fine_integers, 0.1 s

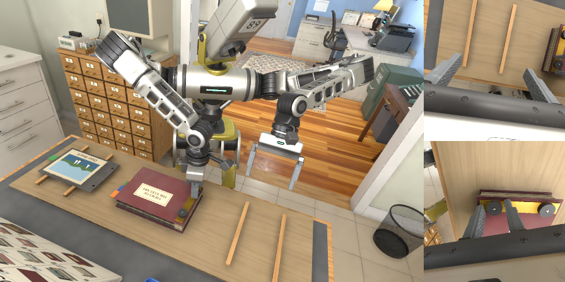R 412 -67 69, 1 0 -100, 99 -14 1, 35. L 456 134 168, 39 -18 -90, -42 -91 0, 110. Base. Camera 912 -96 626, -80 10 -59, 6 99 9
41230,-6677,6894,23702,20572,92,3474,45616,13409,16831,29091,-6339,6583,11000,0,0,0

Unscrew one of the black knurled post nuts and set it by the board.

41241,-6668,6899,21419,22935,-40,0,45622,13408,16851,29089,-6337,6587,11000,-1,1,-1
